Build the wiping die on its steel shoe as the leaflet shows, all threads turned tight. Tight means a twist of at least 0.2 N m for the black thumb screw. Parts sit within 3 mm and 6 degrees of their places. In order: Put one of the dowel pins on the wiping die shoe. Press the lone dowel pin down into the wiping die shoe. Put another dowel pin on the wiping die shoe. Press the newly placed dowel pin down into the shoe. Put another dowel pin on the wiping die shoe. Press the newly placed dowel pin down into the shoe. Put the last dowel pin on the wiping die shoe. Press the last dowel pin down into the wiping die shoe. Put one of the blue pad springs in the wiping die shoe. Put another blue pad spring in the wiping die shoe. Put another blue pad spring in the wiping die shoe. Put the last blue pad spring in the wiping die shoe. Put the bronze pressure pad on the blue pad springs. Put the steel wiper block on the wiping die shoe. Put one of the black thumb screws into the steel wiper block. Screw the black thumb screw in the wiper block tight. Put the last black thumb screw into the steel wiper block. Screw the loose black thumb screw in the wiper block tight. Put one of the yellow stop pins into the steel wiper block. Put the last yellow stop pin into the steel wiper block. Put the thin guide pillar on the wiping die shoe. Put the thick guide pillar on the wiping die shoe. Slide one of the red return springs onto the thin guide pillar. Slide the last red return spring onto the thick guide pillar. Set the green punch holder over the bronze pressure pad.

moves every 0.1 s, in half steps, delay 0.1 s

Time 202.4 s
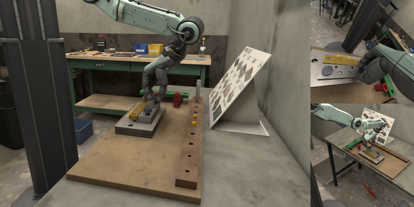C520 R503558428500600500427500568019t519536649i531574650m508575650r487549578e454469435

R497500499500580500500i499493498r500500497
R497500499500580500500t501511497r500500497
R500500500501582497500r500500497
R500500500501584497500r500501497
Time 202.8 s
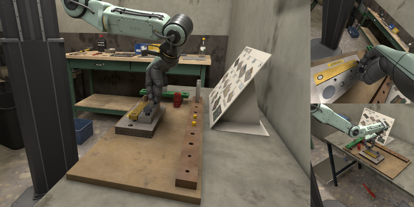C520 R503558428499600499473500596018t519537648i531573650m508575649r487549574e440482433

R500500500500586500500
R500500500500588500500r500501497
R500500500501586497500
R500500500499586498500
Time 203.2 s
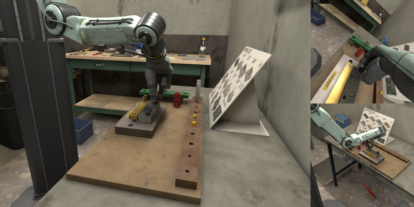C520 R503558428499600500538501593018t519537648i531573650m508575649r487550570e421496437

R500500500499582498500r500501498
R500500500499578498500
R500500500499574498500
R500500500500568500500
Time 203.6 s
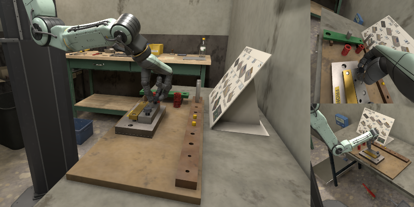C520 R503558428500600500585500552018t519537648i531573650m508574649r487551568e404504447

R502500499500564500500
R502500499499560498500
R500498500499556498500
R500498500500556500500
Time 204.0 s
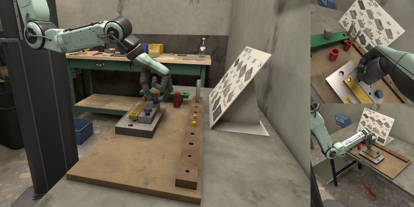C520 R503559428500600500600500505018t520537648i531573650m508574649r487551567e394507454

R502500499500556500500
R500500500500556500500
R499498498498556501500
R501500497498556501500
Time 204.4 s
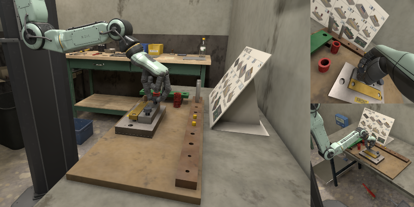C520 R503559428500600501591500458018t519537648i531573650m508574649r487551567e391508457

R501500497500556500500
R499498498500558500500t502513497m500496499r500501500
R499500498500564500500
R501500497498568501500
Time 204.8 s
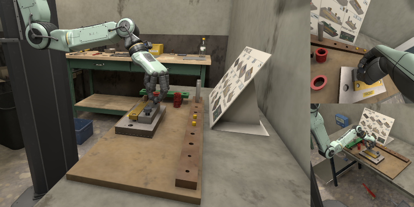C520 R503558428501600500568500427018t519537648i531573650m508574649r487551567e394508458

R500500500499570503500
R499500498501574502500
R501500497501580502500
R499500498501584502500
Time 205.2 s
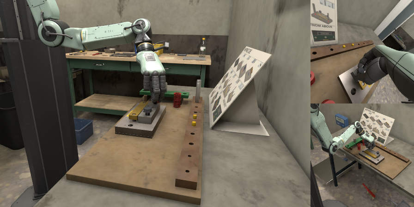C520 R503559428501600500521500402018t519537649i531573650m508573649r487552567e406505460

R499500498501584502500
R499500498501584502500
R499498498502572504500t502509498i499496499m500498499
R499500498502528504500t501503500i500499500m500499500
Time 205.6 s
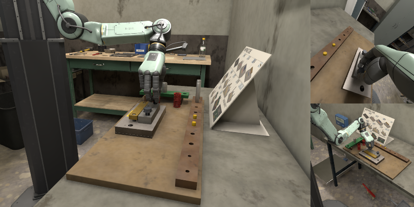C520 R503559428501600499458500409017t519537649i531573649m508573649r487552567e425497460

R499500498501482502500t500499500i500501500m500500499
R497500499503446501500m500501500
R497502499503424501500t501499500i500501500
R497502499500418500500i500502500m500501500
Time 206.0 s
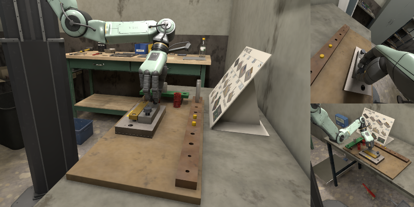C520 R503558428500600500463500407021t519535649i531573650m508575649r487552567e425497460

R498502501500416500500t500497499i500504500m500504500
R498502501500418500500t499496499i500506500m500505500r500498504
R497502499500424500500t499496499i500505500m500505500r500497507
R497502499502428499500t500499500i499504500r500497508
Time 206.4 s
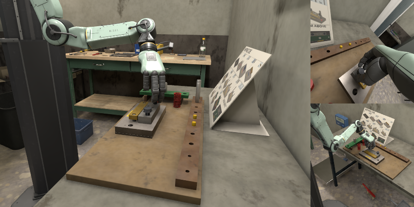C520 R503558428499600500525500403027t519532648i531577650m508578649r487551568e406505460

R498502501501432497500r500499507
R498502501501436497500r500500505
R498502501502438499500
R498502501502440499500r500500502
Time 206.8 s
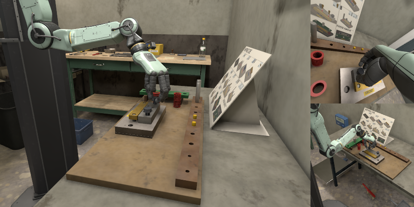C520 R503558428500600500569500428031t519531648i531581650m508581649r487549577e394508458

R499502498500444500500
R499500498500446500500
R500500500502446499500
R500500500502446499500
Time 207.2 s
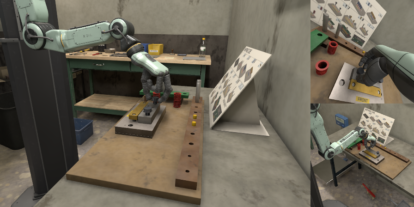C520 R503559428499600499594500465031t519531648i530581650m508581649r487549579e391508457

R500500500502446499500
R500500500502444499500
R499500498500440500500
R499500498500438500500
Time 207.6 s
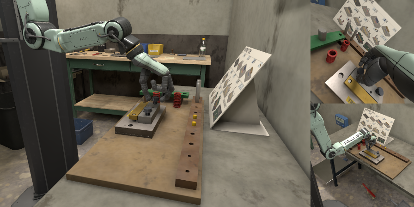C520 R503559428500600500600500506031t519531648i530581650m508581649r487549579e394507454

R500500500500436500500
R500500500501432502500
R500500500501426502500
R499500498501422502500
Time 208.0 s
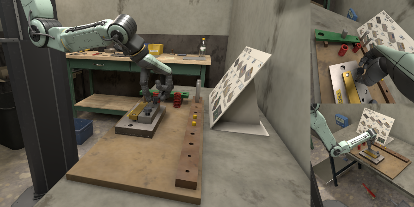C520 R503559428500600499585500553031t519531648i530581650m508581649r487549579e403505447

R499500498501420502500
R500500500501416502500
R500500500501414502500
R500498500499416503500
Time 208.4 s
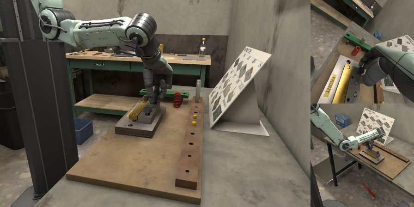C520 R503559428501600500530500595031t519531648i530581650m508581649r487549579e425493436

R500498500499418503500
R498500501499420503500
R498500501499420503500
R499498503499422503500t500503500i500498500m500498500
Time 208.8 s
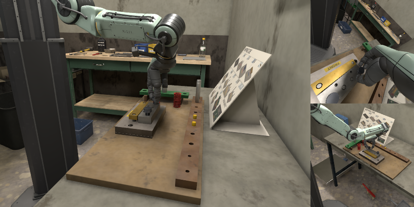C520 R503559428501600501476500597031t519531648i530581650m508581649r487549579e438483433

R500498500498422501500t500504500i500496500m500496500
R500498500498438501500t500504500
R498498501496470502500t500504500i500496500m500496500
R498498501496492502500t500503500i500496500m500496500
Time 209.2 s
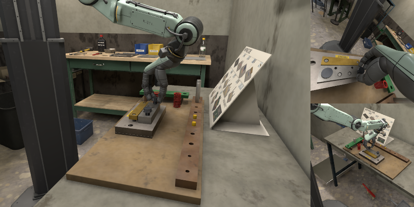C520 R503559428501600501429500570025t519534648i530578650m508578649r487549579e453470435

Rt500500501i500496500
Rt500498500i500496500m500496500
R500500500500520500500i500496500m500501500
R500502500500554500500t500504499i500500499m499500500
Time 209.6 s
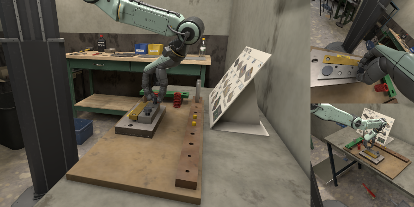C520 R503558428500600500426500567021t519534649i531574650m508574650r487549579e454469436

R499502498500576500500t501509498i499498499m500498499r500500499
R499500498500580500500t501514497i499496498m500495498r500500496
R499500498502582499500t502513497i499494499m500494498
R500500500501582497500i499493498r500500496
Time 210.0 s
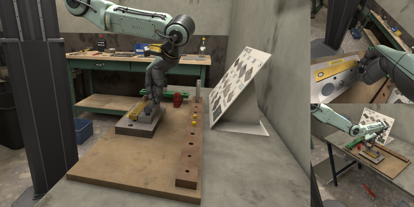C520 R503559428499600499467500595019t519537648i531574650m508575650r487549578e442481433

R498500501499584498500r500500497
R500500500500588500500r500500497
R500500500502588499500r500501497
R500500500501588497500
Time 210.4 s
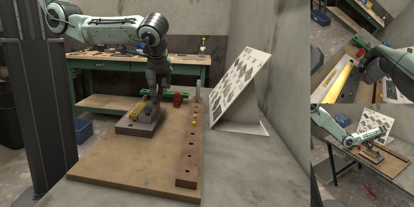C520 R503559428499600500531501595018t519537648i531574650m508574650r487549573e423495437

R500500500499584498500r500501497
R500500500499580498500
R500500500499576498500r500501497
R500500500499570498500
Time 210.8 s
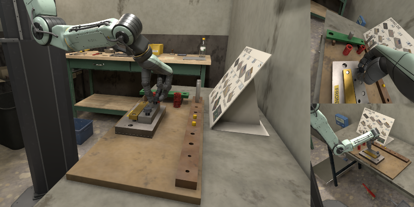C520 R503559428500600500582500557018t519537648i531574650m508574650r487550570e405504446

R502500499500566500500
R502500499500562500500i499494498r500501499
R500500500499558498500
R500500500497556499500
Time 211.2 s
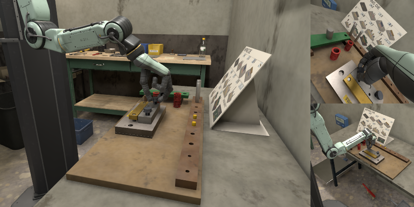C520 R503559428500600501600500509018t519537648i531574650m508574649r487551568e394507453

R502500499498556501500
R502500499500556500500
R502498499500554500500
R501498497500554500500
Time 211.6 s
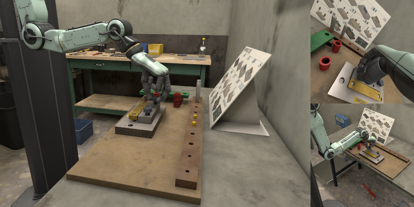C520 R503559428500600500594500466018t519537649i531573649m508573649r487552568e390508457

R501500497500558500500
R499500498500558500500
R499500498500562500500
R501500497499566503500
